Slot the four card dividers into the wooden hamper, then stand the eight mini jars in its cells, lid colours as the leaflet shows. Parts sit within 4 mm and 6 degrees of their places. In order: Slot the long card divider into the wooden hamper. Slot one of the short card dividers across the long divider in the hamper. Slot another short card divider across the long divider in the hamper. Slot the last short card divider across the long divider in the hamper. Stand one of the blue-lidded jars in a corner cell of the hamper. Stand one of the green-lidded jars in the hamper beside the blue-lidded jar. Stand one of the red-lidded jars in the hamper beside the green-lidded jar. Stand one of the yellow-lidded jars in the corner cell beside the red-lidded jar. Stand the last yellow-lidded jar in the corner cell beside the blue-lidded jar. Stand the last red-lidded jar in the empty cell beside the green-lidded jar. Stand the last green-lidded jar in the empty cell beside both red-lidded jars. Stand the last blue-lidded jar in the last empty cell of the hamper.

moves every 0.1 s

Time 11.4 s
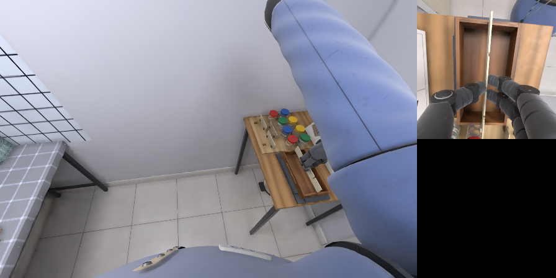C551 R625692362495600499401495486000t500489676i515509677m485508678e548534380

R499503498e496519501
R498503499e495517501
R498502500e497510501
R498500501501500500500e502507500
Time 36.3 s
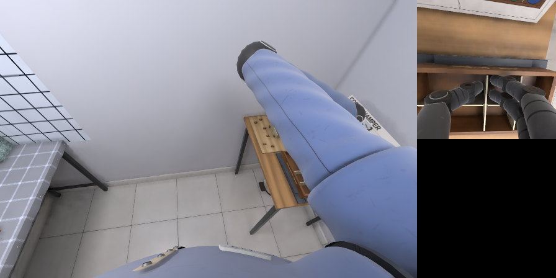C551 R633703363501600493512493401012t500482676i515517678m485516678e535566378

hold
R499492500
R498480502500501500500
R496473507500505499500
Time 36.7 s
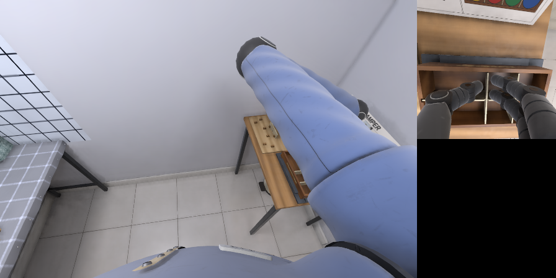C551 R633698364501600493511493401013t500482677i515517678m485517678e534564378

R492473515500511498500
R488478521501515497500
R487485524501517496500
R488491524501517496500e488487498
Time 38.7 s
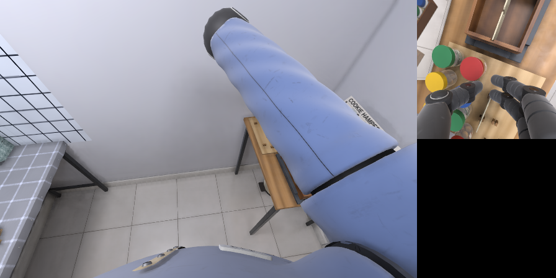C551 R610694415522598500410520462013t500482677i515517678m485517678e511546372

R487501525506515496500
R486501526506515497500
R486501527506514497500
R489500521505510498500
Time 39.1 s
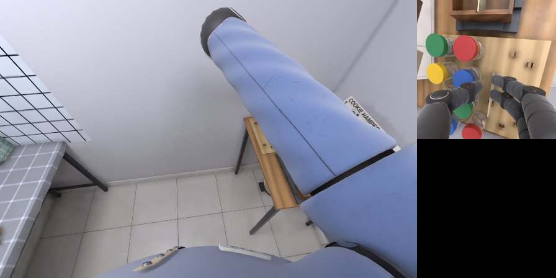C551 R605695427527596503405527484013t500482677i515517678m485517678e509545372

R495499508502505499500
R499498500
hold
R499498499
hold
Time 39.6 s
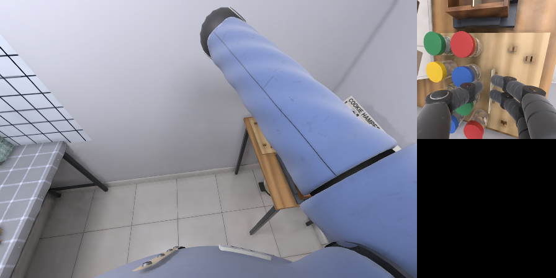C551 R604695429527596503405527487013t500482677i515517678m485517678e509545372

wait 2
R499498500
hold
R499498499
hold
R499500499t500501500
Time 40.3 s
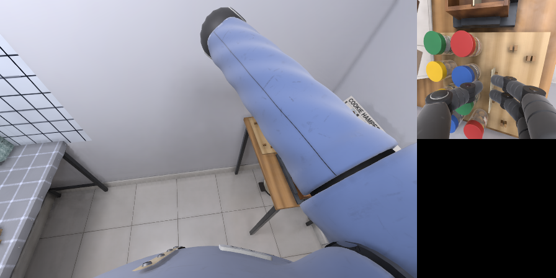C551 R604695429527596503405527487013t500482677i515517678m485517678e509545372

R499508500t500504498i500497499m500498499
R499516500t500502500i500498500m500498500
R498520500501499500500t500504498i500496499m500497499
R498519500t500508497i500494498m500494498
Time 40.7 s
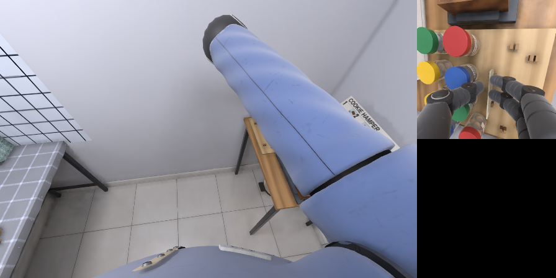C551 R604702429527596503405527487008t500484676i515515678m485515678e510550372

R499515499t500499500i500501500m500501500
R499510499t500501500i500499500m500499500
R499505499t500495503i500503502m500503502
Rt500497502i500501501
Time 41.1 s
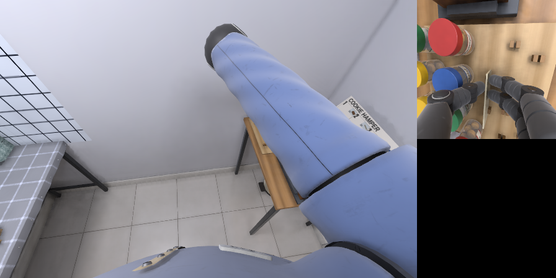C551 R604707429527596504405528487005t500486675i515514677m485514677e511554372

Rm500501501
Rt500499500
hold
Rt500506500i500495500m500495500
Rt500505500
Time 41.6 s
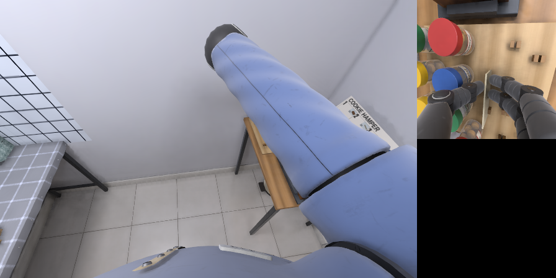C551 R604707429527596504405528487004t500486677i515513678m485513678e511554372

Rt500505500i500495500m500495500
Rt500502499i500499499m500498499
Rt500510496i500493497m500493497
Rt500518491i500487494m500487494
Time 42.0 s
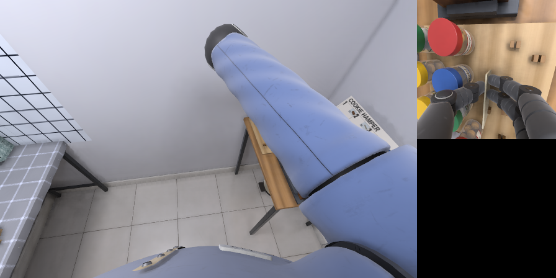C551 R604707429527596504405527487000t500489676i515511678m485511678e511554372

R500498499500500502500t500522489i500483492m500483492
R501496499499500506500t500520489i500483492
R502493499499500509500i500482492m500483492
R502491499499500511500t500519490
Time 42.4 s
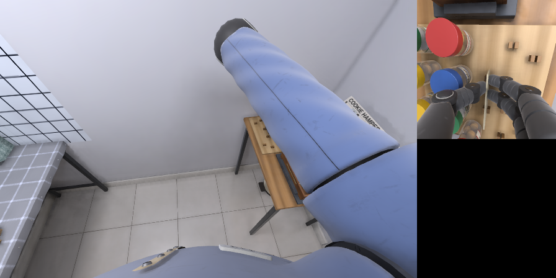C551 R604706429517598502403518486000t500491675i515511678m485511678e518552374

R502489500499500512500
R502488500498500512500
R502484499498500511500
R502476497499499507500
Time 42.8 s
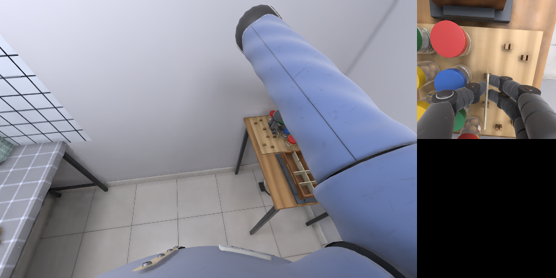C551 R605701429501600500401501486000t500491675i515510678m485511678e531546378

R502471492500496503500
R504473486500490501500
R507479482499484501500
R510485480499482501500
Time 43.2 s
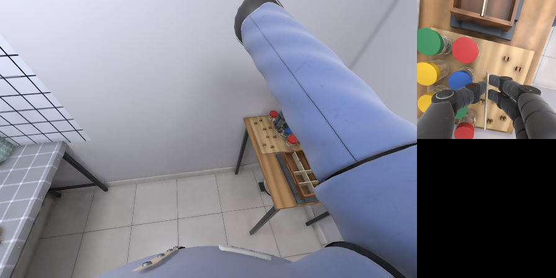C551 R608691423500600500405500468000t500491675i515510678m485511678e530539378

R511490479499482501500
R510494479499482501500
R509496479499482502500e508506502
R509497480499482502500
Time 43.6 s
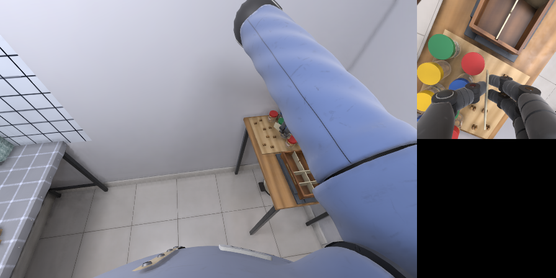C551 R613689414498600499418497443000t500491675i515510678m485511678e530540377

R509498480499482501500
R509499480500482501500
R508499481500482502500
R509499481500482501500
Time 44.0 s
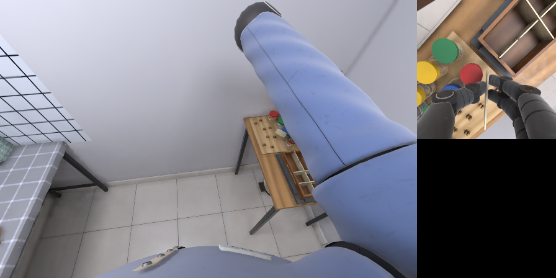C551 R617689406496600497437496422000t500491675i515510678m485511678e531544378

R509500480500482501500
R509500480500482502500
R509500481499482502500
R509500481500482502500
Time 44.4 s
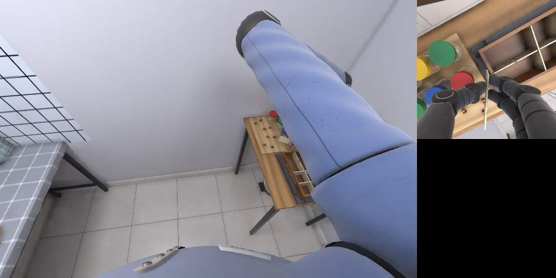C551 R621690397495600496462494408000t500491675i515510678m485511678e532549378

R509500480500483502500
R509500479500482502500e512511502
R509501479500482502500e511509501
R511501478501482502500t500518491m500482492
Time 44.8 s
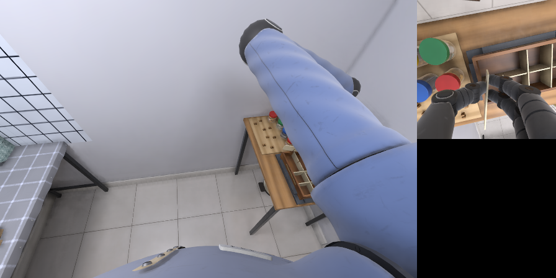C551 R626692388493600494489494401000t500491675i515510678m485511678e535554379

R511502477501482502500
R511504475500483502500
R510503477500485502500
R505500487501492501500
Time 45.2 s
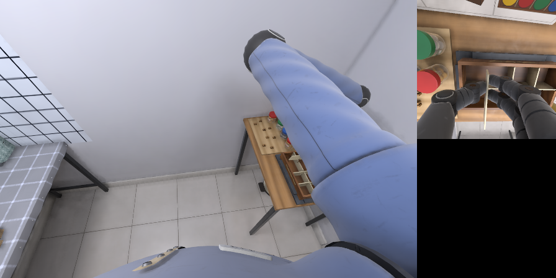C551 R631694379492599493513495401000t500491675i515510678m485510678e539560379

R501498496
hold
hold
R499501499499500499500
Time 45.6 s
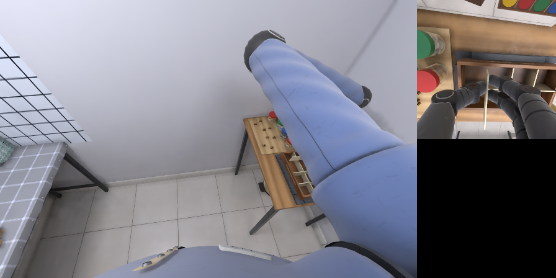C551 R631694379492599494514495401000t500491675i515510678m485510678e540560379

R499504498498500499500
R499506498
R500505499
R501502499
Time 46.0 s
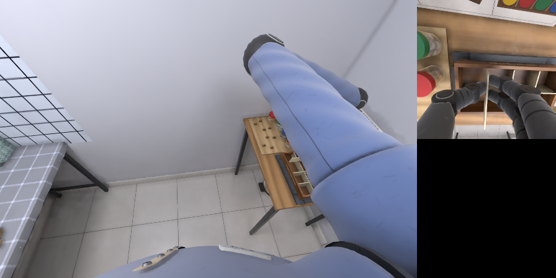C551 R631697378493599492514493401000t500491675i515510678m485510678e539562379

R502500499501500499500
R500500499501500496500
R496502499501500493500
R495504499501500494500
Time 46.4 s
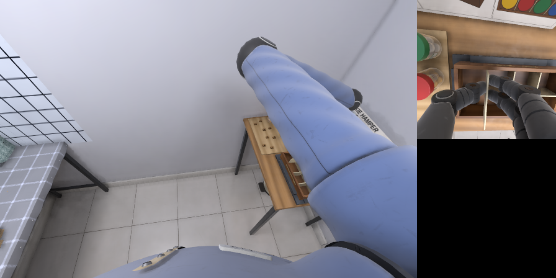C551 R631698379499600493513493401000t500491675i515510678m485510678e534564378

R496505499501500496500
R499508498
R499511499
R499511499t500517491m500482491
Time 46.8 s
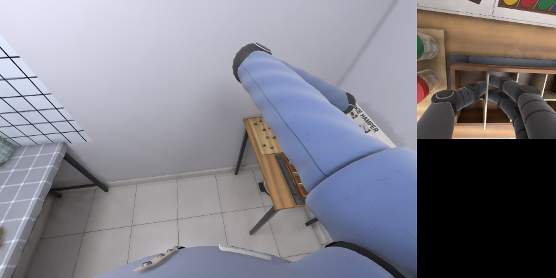C551 R631703378501600494513494401000t500491675i515510678m485510678e532567377

R499510499
R499508499
R499506499
R499503499500500500500
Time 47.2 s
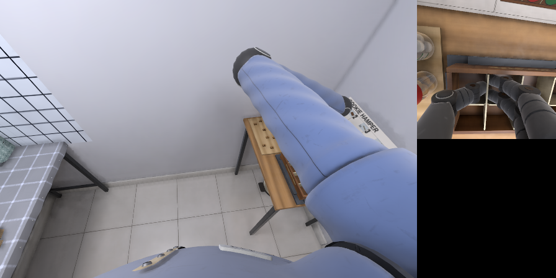C551 R631707378501600494513494401000t500491675i515510678m485510678e532570377

hold
hold
Rt500513494i500486494m500486494
Rt500504498i500495498m500495498
Rt500499500i500501500m500501500
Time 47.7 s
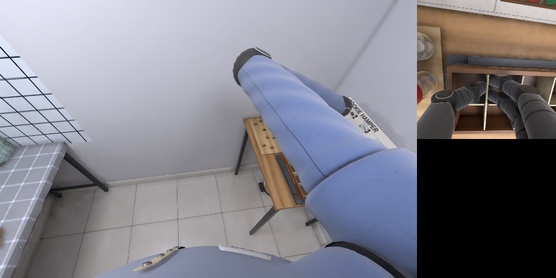C551 R631707379501600494513493401000t500490675i515510678m485510678e533570377

Rt500498500i500502500m500502500
Rt500497500i500503500m500503500
Rt500496500i500504500m500504500
Rt500494500i500505500m500504500
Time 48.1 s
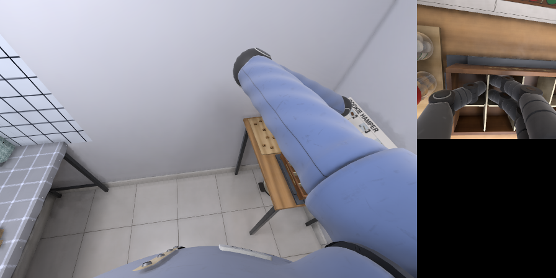C551 R631707378501600493513493401004t500487675i515513678m485513678e533571377

Rt500495501
Ri500502500m500502500
hold
R499498499
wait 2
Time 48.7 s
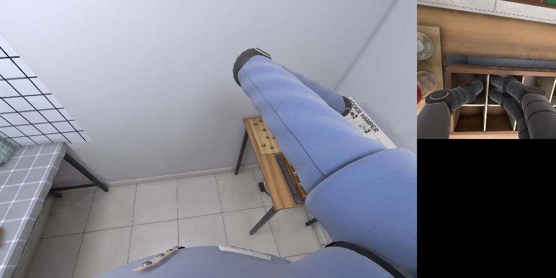C551 R631707378501600494513493401013t500482676i515517678m485517678e532571377

R499486502t500491500i500509500m500509500
R498474507500502500500t500483500i500517500m500517500
R495472517500508500500t500476500i500523500m500524500
R494475526501513499500m500518500e502476503
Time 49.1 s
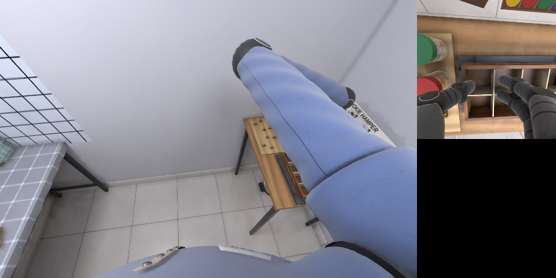C551 R630698384501600494505494400050t500463677i515535678m485535678e531564377

R494481530501516499500t500490500e505477503
R494487532501517499500i500504500
R494492532501517499500
R493494530501517499500
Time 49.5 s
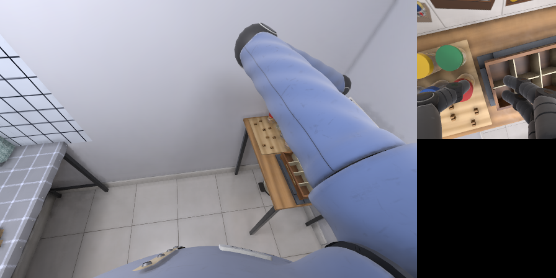C551 R627693399501600495478495402062t500457677i515541678m485541678e532555378

R493495529502517499500
R494495529502517499500
R494496529502517499500
R493498530502517499500
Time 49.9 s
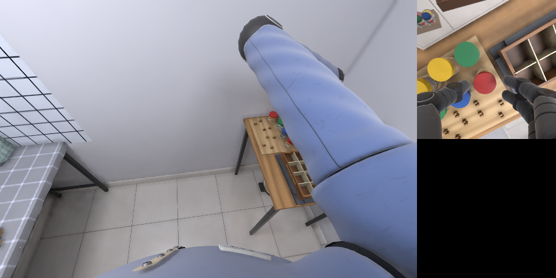C551 R625692412501600497453498412062t500457677i515541678m485541678e534551379

R493499531502517499500
R493501533502517500500e517494504
R493504532502515500500
R495504529502512499500
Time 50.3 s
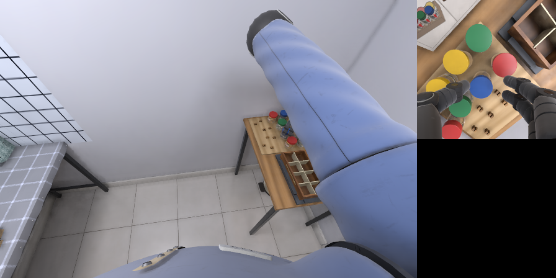C551 R622694427501600498433499426062t500457677i515541678m485541678e540549379

R496502517502507499500
hold
hold
hold
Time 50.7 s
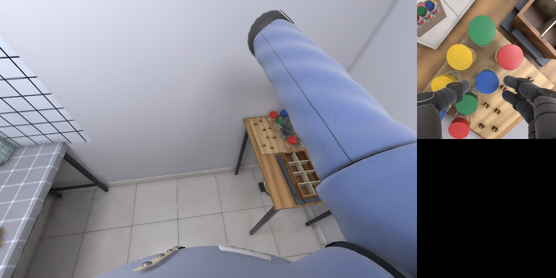C551 R621695430501600500430501429062t500457677i515541678m485541678e541549379

hold
hold
R499507500
R499515500
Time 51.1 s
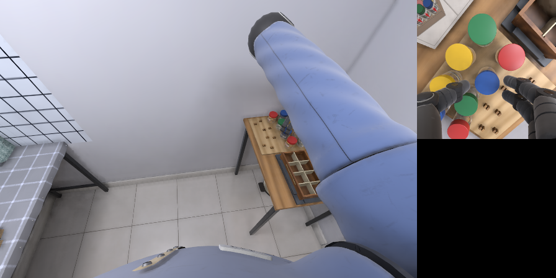C551 R621697430501600500430501429062t500457677i515541678m485541678e541550379

R499517500
R500513500
R499506499
hold
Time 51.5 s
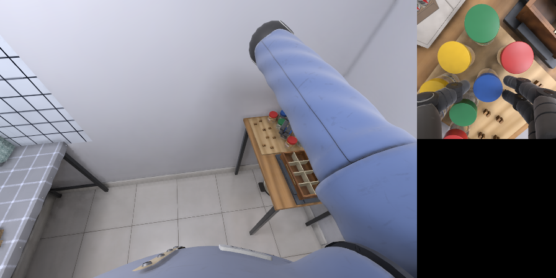C551 R621703430501600500430501429062t500457677i515541678m485541678e542554379

hold
hold
Rt500504500i500496500m500496500
Rt500505500i500495500m500495500
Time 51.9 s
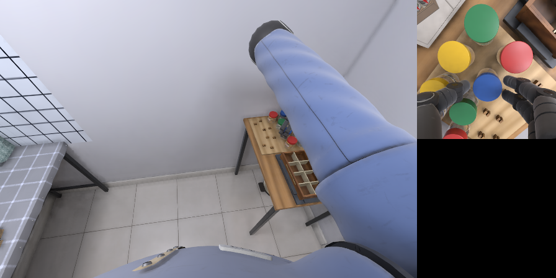C551 R621702430501600500430501429059t500459677i515540678m485540678e542554379

Rt500505500i500495500
Rt500505500i500495500m500495500
Rt500505500i500495500m500495500
Rt500505500i500495500m500495500
Rt500501500i500499500m500499500
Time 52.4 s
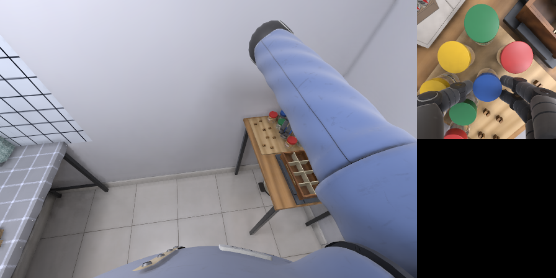C551 R621702430501600500430501429048t500464677i515534678m485535678e542554379

Rt500509498i500494499m500494499
Rt500517495i500487497m500487497
Rt500524492i500482495m500482495
R499496498t500522493
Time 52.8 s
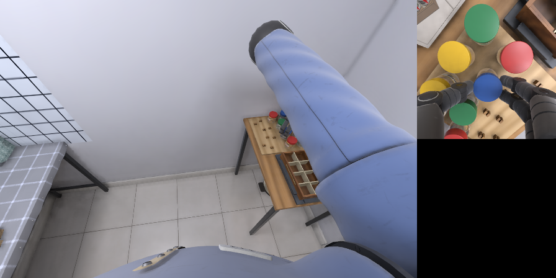C551 R621702430501600500430501429045t500466676i515533678m485534678e542554379

R499486498t500523493i500481495m500481495
R499474499
R500464497
R500458494500500501500
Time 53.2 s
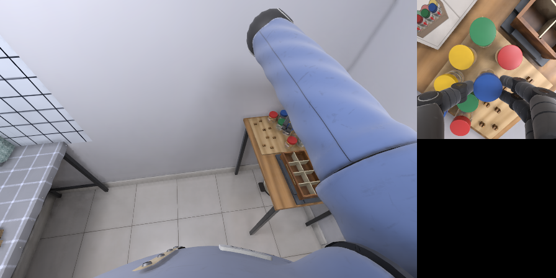C551 R622691429501600500430501429045t500466676i515533678m485534678e540548379

R502461482
R505468469
R507481459e499488499
R508494454
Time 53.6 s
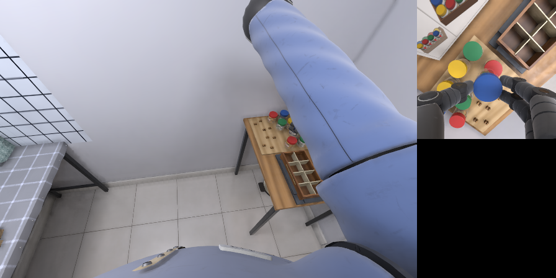C551 R625680415501600501430501429045t500466676i515533678m485534678e536538378

R508502452499500501500
R508506453
R508508455
R506510458
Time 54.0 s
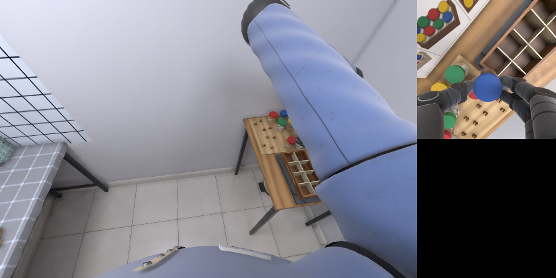C551 R628683395500600500430500428045t500466676i515533678m485534678e535540378

R505510465
R504509473
R502504485499500500500e508506501
Re506501501
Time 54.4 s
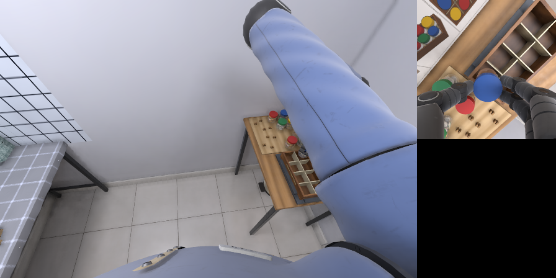C551 R630685386500600500430499428045t500466676i515533678m485534678e536542379

hold
hold
R498500498
R499498499
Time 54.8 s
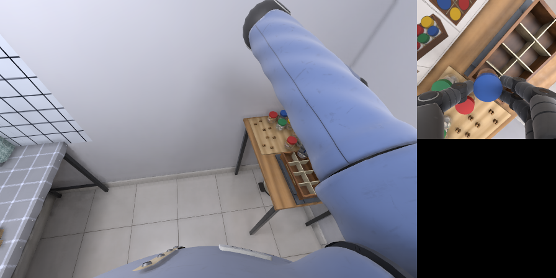C551 R630687386500600499430499428045t500466676i515533678m485534678e536543379

R500500499
R500504499
R500508499
R500509499
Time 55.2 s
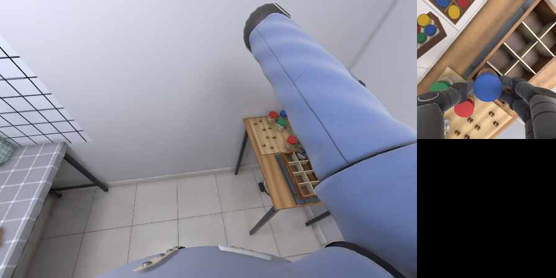C551 R630690386500600499430499428045t500466676i515533678m485534678e537545379

R499511499
R499514499
R499514499
R499513499
